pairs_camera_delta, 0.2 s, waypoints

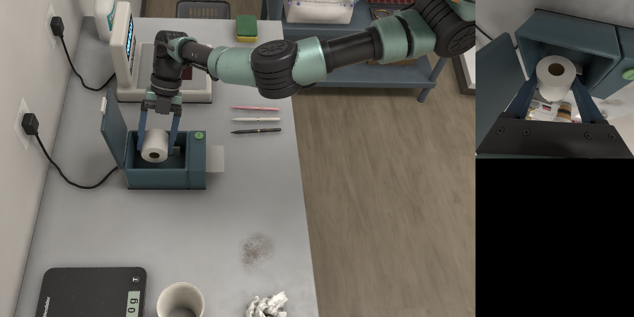R -194 -28 1102, -22 89 40, 96 13 24, 59. Camera 1008, 5 -56 -83

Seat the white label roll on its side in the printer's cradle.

position x=-1 y=+16 z=+26 rotation rx=+0.0 ry=+0.0 rz=+0.1 grip=-10
